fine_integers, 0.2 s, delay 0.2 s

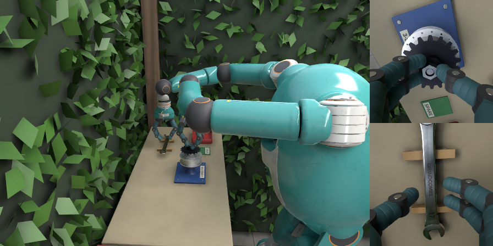R 527 -364 56, 0 1 -100, 100 -1 0, 28, tips 0 -23 145, 12 22 147, -12 22 147. L 401 -139 134, -1 0 -100, 94 -35 -1, 11, tips 0 13 145, 12 -14 147, -12 -15 147. Base. Camera 355 895 652, 6 -92 -39, -100 -6 -1
52748,-36400,5638,-22277,-22034,-153,2781,0,-2317,14530,1151,2153,14662,-1151,2195,14670,40078,-13857,13390,-25734,-17848,85,1067,0,1318,14527,1152,-1392,14683,-1152,-1524,14721,0,0,0

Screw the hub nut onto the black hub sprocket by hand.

52737,-36427,5657,-22276,-22033,-159,2829,0,-2385,14520,1152,2139,14650,-1151,2166,14667,40013,-13995,13300,-30978,-4049,9,0,0,92,14000,1151,-426,14323,-1151,-392,14323,0,14,3
